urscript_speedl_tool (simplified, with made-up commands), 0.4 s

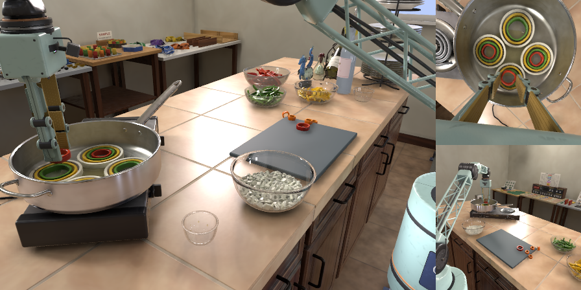R -354 324 679, 1 100 1, 9 1 -100, 46. Base. Camera 493, 0 43 90, 100 0 0

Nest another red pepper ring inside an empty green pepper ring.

speedl(in_tool([-0.019, 0.013, 0.032, 0.00, 0.00, 0.00]), a=5)
rq_move(195)
set_base([0.000, 0.000, 0.000])
